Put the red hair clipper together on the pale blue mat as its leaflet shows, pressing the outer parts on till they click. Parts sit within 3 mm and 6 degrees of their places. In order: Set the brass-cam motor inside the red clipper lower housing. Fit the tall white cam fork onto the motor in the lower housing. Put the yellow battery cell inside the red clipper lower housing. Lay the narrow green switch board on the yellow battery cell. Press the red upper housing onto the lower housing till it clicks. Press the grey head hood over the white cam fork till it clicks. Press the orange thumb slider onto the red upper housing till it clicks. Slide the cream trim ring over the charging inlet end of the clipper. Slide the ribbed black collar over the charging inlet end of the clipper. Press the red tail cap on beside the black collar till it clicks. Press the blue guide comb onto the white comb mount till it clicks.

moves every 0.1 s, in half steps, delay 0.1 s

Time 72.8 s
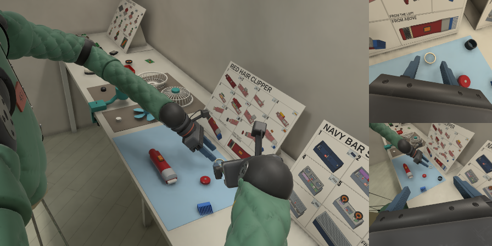C533 R537622401501552585598485508110e491611237 L533688491570571495493500400052e399622573

L527526498e531512486
L522522498
L514514501
L507506500
hold
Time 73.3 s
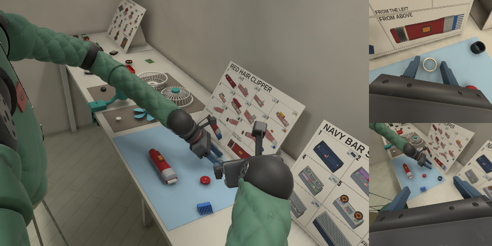C533 R537622401501552585598485508110e491611238 L540694491570571495493500400052e404625570

hold
L497498499500500500474
hold
hold
hold
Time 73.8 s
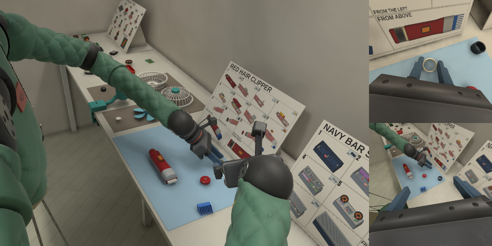C533 R537622401501552585598485508110e491611237 L540694490570571495493500400035e405625570

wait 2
R488506514497498499460 L497478502
R476518533493496500460 L497454502
R462532553487492498460 L490424503500492504500e513464513
R453540566483492499500 L477414505499482514500e520458514
R449546573481490500500 L455430511499462529500e527468507
